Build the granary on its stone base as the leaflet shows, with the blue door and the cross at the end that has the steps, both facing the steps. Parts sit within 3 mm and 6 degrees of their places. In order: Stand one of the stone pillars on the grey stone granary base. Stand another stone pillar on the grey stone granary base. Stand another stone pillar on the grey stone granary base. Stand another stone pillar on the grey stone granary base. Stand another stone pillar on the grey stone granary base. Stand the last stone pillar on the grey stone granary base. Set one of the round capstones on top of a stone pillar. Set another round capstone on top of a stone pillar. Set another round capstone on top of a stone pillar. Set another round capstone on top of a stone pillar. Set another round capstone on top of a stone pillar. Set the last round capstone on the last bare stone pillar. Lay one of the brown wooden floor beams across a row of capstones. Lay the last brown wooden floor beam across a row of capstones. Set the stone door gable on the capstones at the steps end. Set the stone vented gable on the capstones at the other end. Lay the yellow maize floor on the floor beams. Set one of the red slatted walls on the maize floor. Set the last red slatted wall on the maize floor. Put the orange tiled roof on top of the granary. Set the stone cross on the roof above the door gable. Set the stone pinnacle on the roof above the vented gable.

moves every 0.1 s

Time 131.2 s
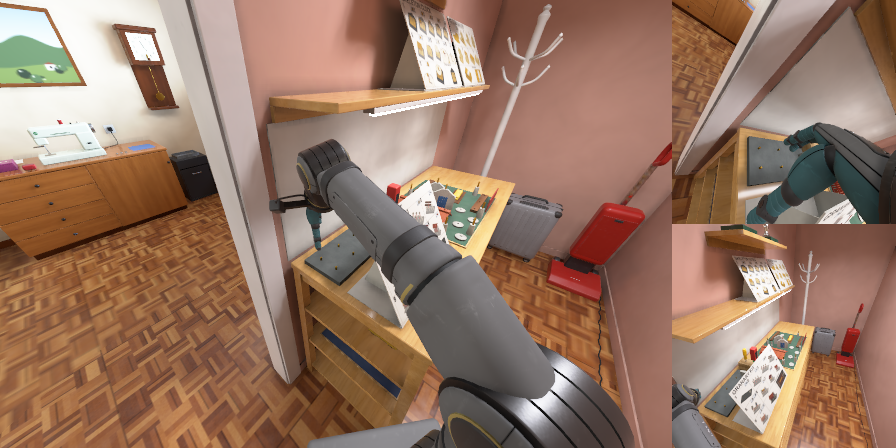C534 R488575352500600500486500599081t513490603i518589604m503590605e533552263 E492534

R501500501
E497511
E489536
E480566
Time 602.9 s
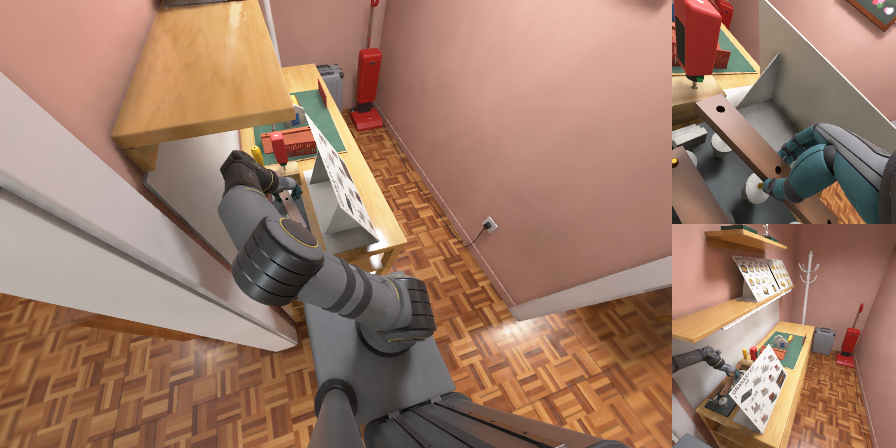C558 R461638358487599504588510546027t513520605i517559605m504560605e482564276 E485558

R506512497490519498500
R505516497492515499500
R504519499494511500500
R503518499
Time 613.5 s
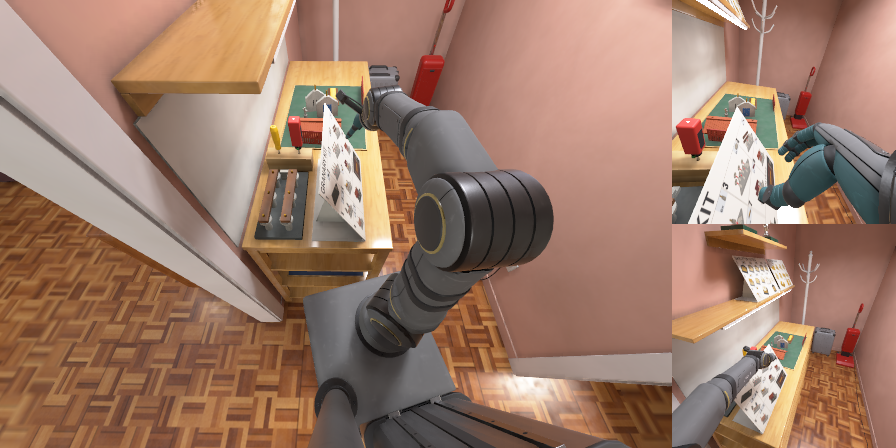C558 R512598389454585526550500587045t512510605i518568606m504568605e529543277 E485558

B487431577
B487429580
B486427582
B486426583
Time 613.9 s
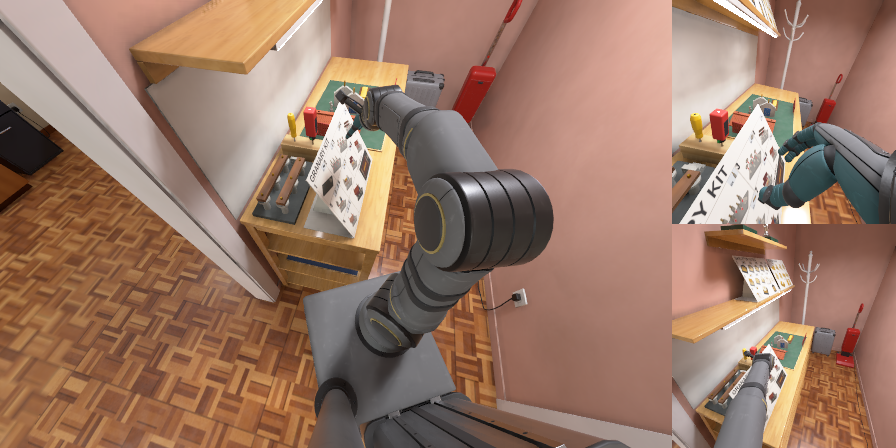C558 R512598389454585526550500587045t512510605i518568606m504568605e528543277 E485558

B486426583
B487427583
B487428582
B487429579
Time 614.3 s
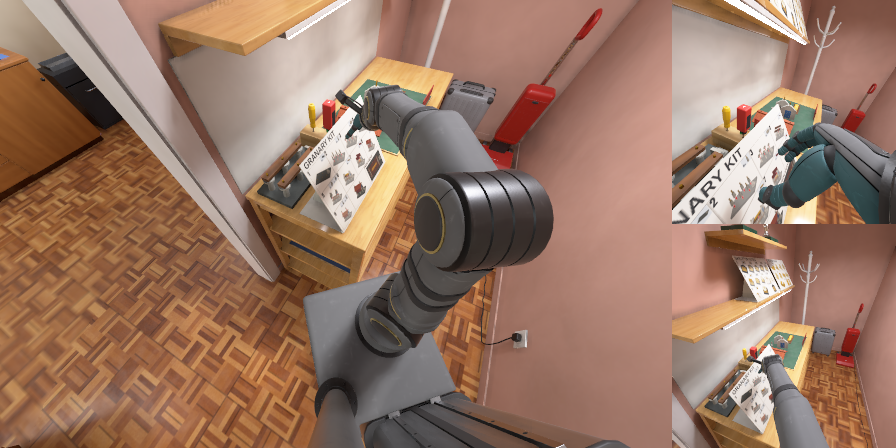C558 R511598389454585526550500587045t512510605i518568606m504568605e528543277 E485558

B487432576
B488436573
B488440568
B489445562
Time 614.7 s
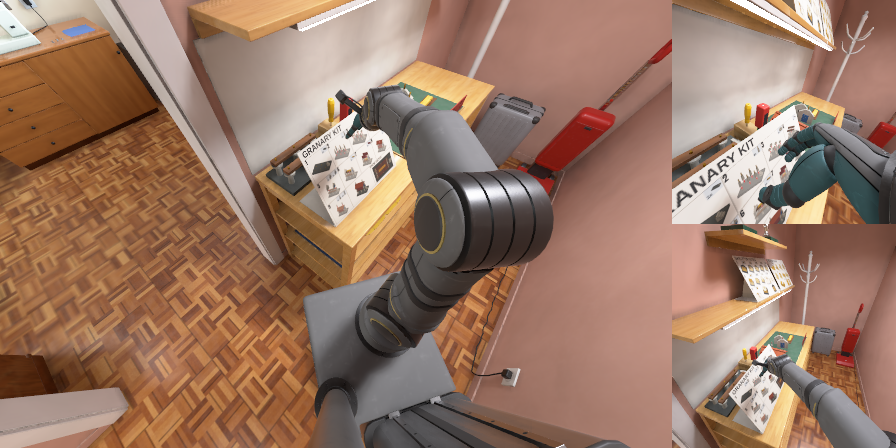C558 R511598389454585526550500587045t512510605i518568606m504568605e531543277 E485558

B489450556
B490456550
B492462543
B493469536
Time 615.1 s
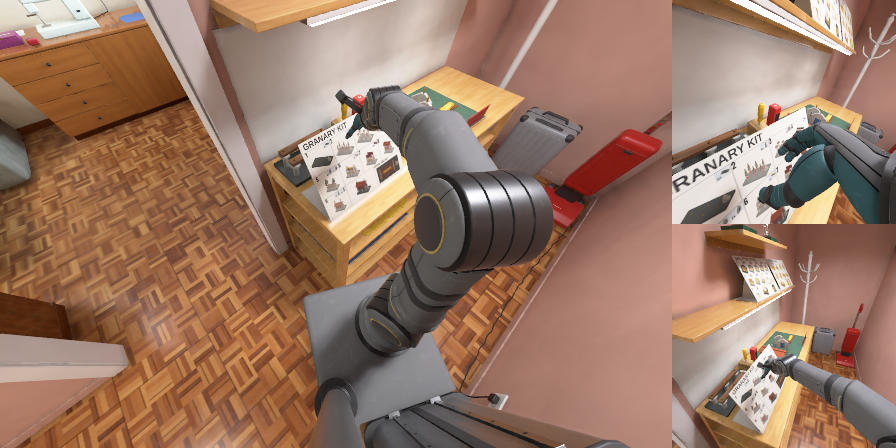C558 R511598389454585526550500587045t512510605i518568606m504568605e529543277 E485558

B494476528
B496483519
B498491510
B500495505
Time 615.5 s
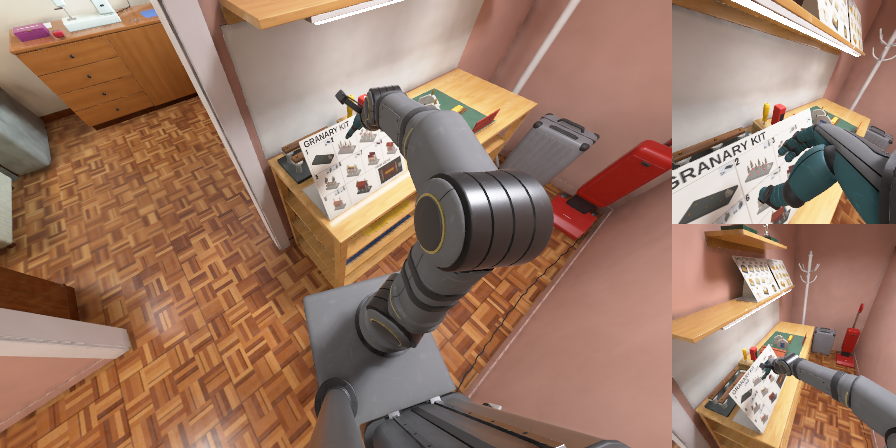C559 R511598389454585526550501587045t512510605i518568606m504568605e530543277 E485558

B502493505
B506485509
B509475514
B513465520
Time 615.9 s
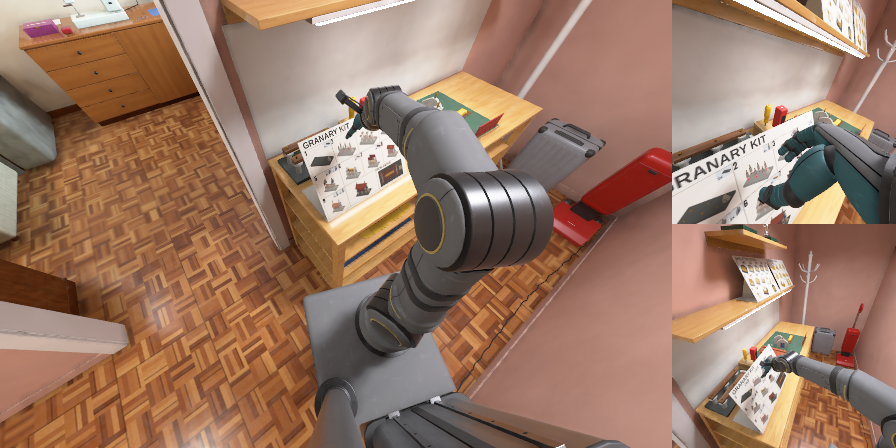C558 R512598389454585526550500587045t512510605i518568606m504568605e532543277 E485558

B516458525
B519451530
B521445533
B523440536
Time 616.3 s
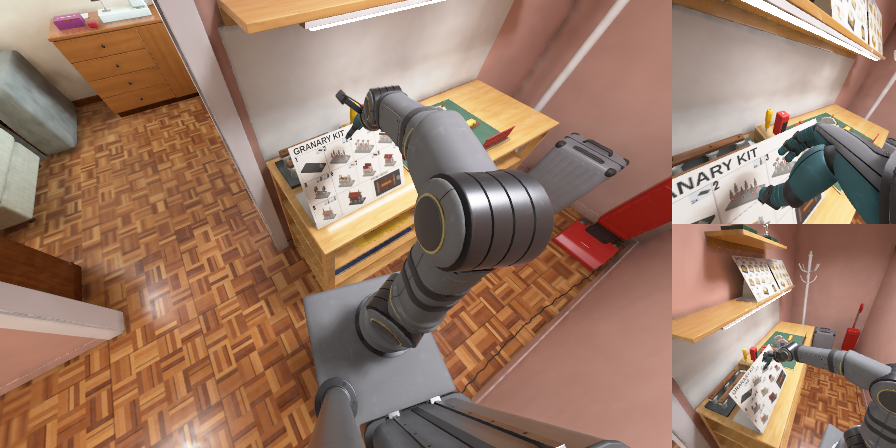C558 R512598389454585526550500587045t512510605i518568606m504568605e529543275 E485558

B524437539
B525434540
B526433541
B526433541
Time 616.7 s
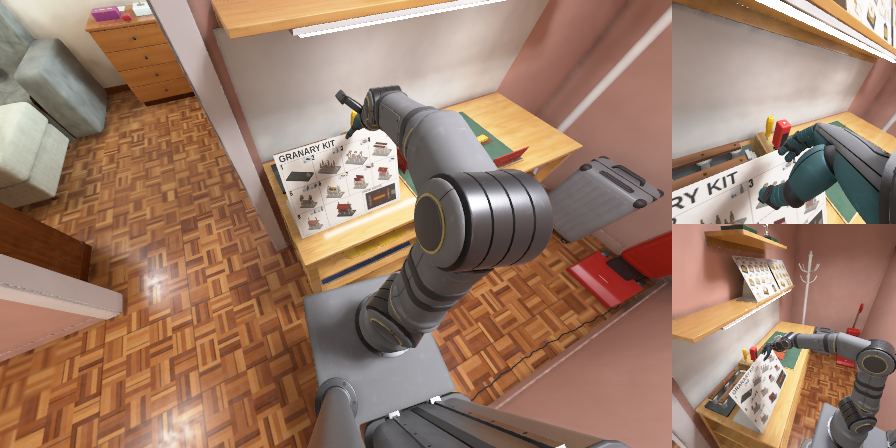C558 R511598389454585526550500587045t512510605i518568606m504568605e528543275 E485558

B525435540
B524437538
B523441535
B520447532
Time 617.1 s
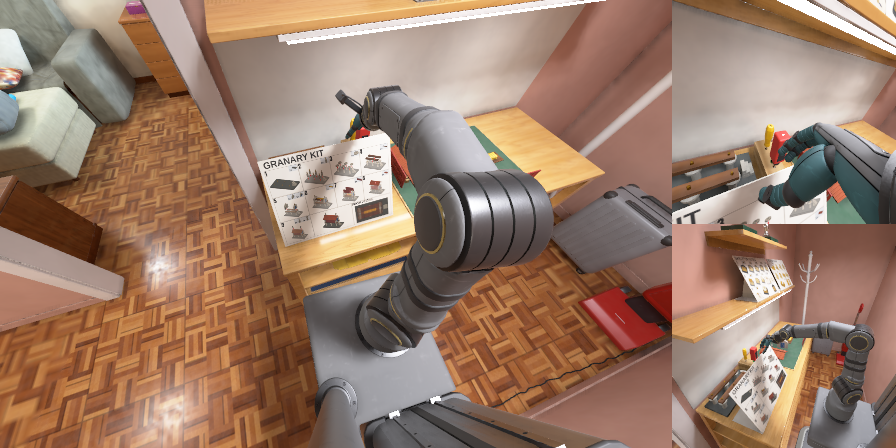C559 R511598389454585526550501587045t512510605i518568606m504568605e528543275 E485558

B518453529
B515460524
B512468519
B508477514
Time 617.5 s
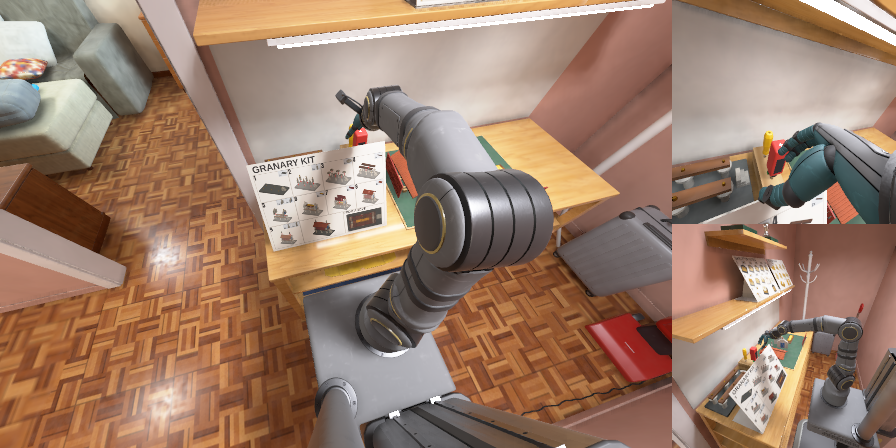C559 R511599389454585526550501587045t512510605i518568606m504568605e530543276 E485558

B505486509
hold
hold
hold
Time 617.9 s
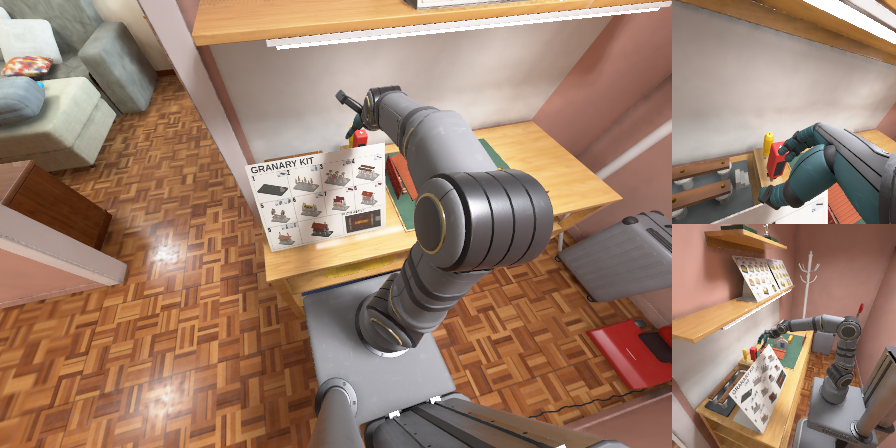C558 R511598389454585526550500587045t512510605i518568606m504568605e531543277 E485558

hold
hold
R511502510500501500500t500505500i500496500m500496500
R522504520500503500500t500506500i500495500m500495500
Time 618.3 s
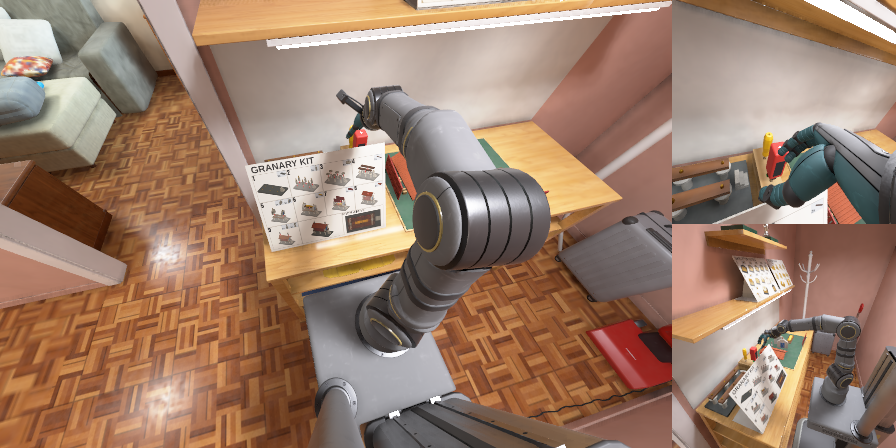C558 R513599390454585526550501586041t513512605i518566606m504566605e531543277 E485558

R535506531500506500500i500495500m500495500
R544507538500508500500t500504499i500497499m500499500
R551509541501509500500t501509499i500494499m500497500
R556511540501510501500t500501500i500499500m500499500
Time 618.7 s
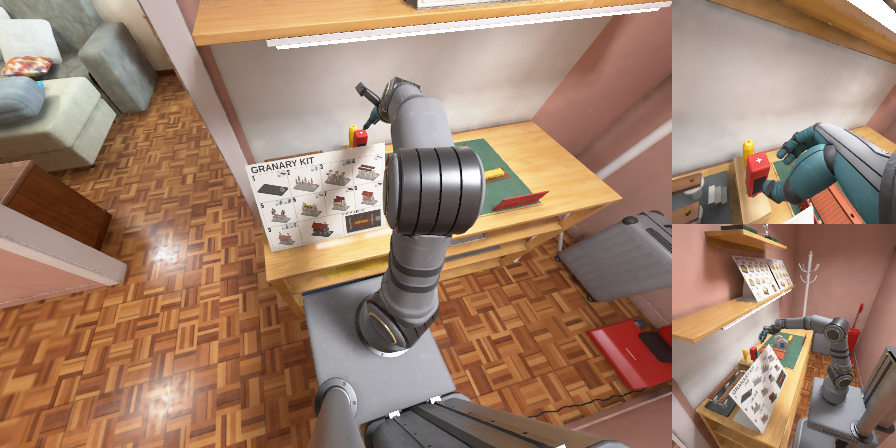C558 R526601401457585530557501582029t513520604i518560605m504562605e524545287 E485558

R559513536501511501500t500499500
R562515531501512501500
R564516524501512500500i500501500
R565518518501513500500t500499500
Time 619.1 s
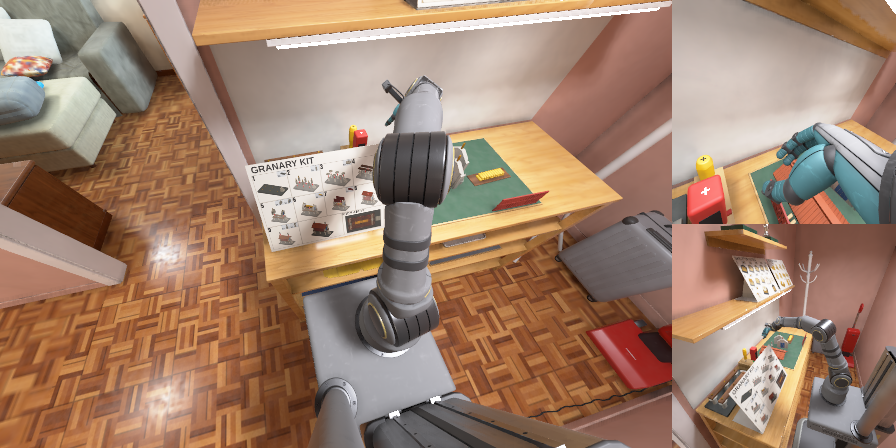C559 R546606411460585535567501574032t513517604i518562605m504562605e523550300 E485558

R566519511501513500500
R566520506501514500500
R567520502501513500500
R567521500501513500500
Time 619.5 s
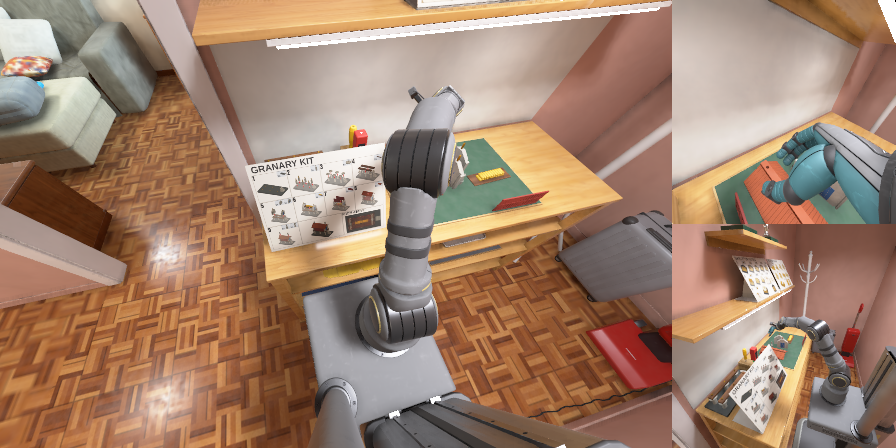C559 R564611414464584541576501565032t513517604i518562605m504562605e528555308 E485558

R567521500501513500500
R568521500501513500500
R567521500501513500500
R567522499501512500500
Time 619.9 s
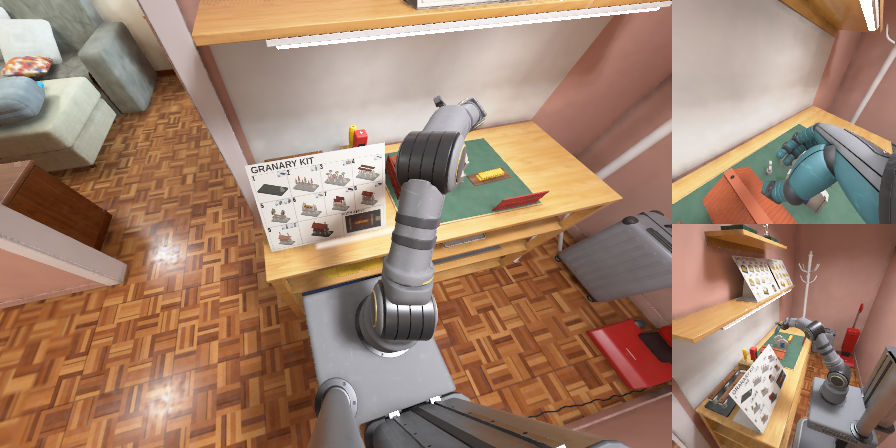C559 R586618414470584546584501554032t513517604i518562605m504562605e535560314 E485558

R566523499501512500500
R564524500501511500500
R558526500501509500500
R550528500501508500500
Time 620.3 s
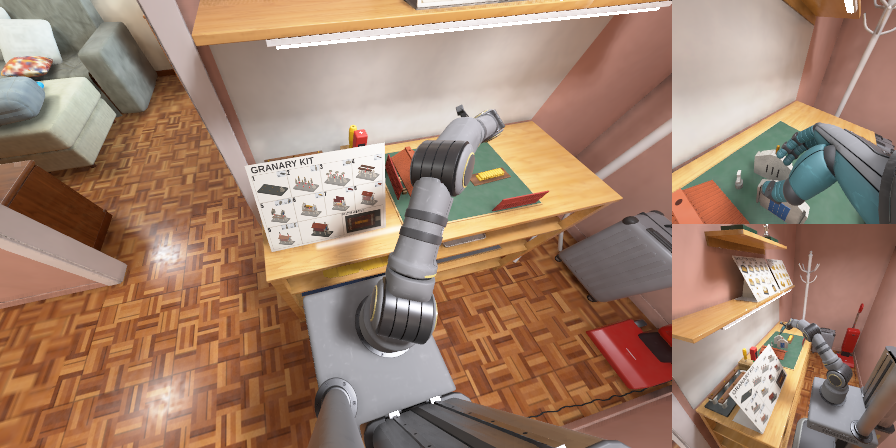C559 R608626414476583550590501543032t513517604i518562605m504562605e545569320 E485558

R536528500501506500500
R523527500
R511521500
R505515500
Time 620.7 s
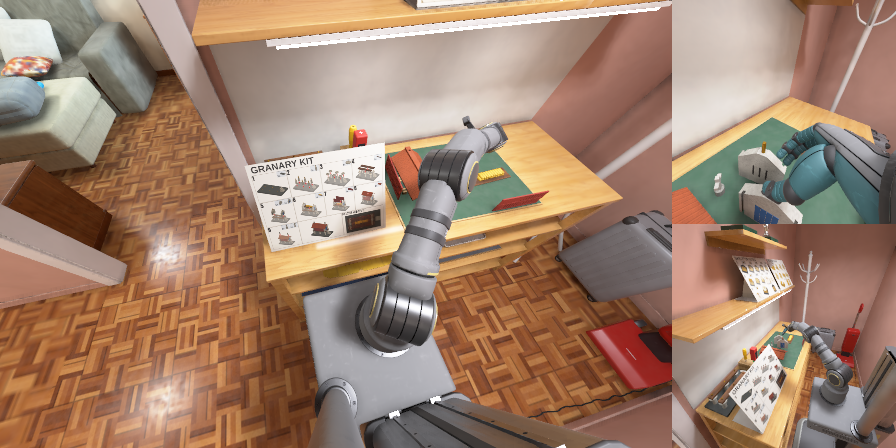C559 R616634414478583551592501539032t513517604i518562605m504562605e551576323 E485558

R501509500
R500505500
hold
R500501500
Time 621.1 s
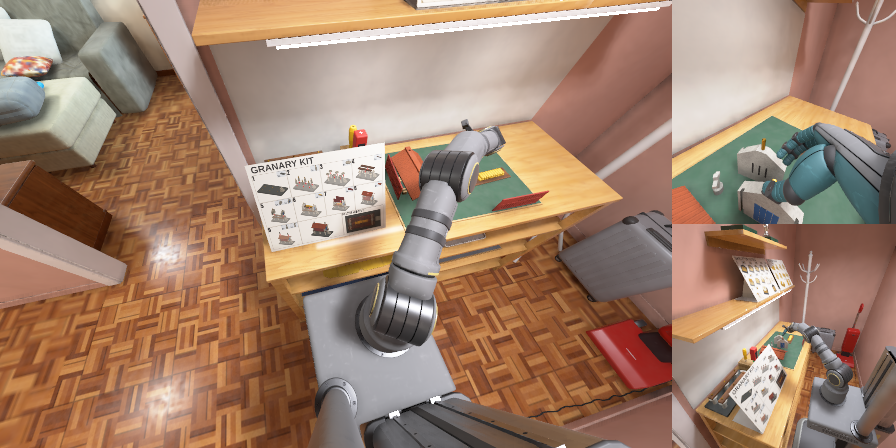C559 R616636414478583551592500539032t513517604i518562605m504562605e551576323 E485558

hold
hold
R500500500
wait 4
R499499500
hold
hold
hold
R499511500500501500500e498504503
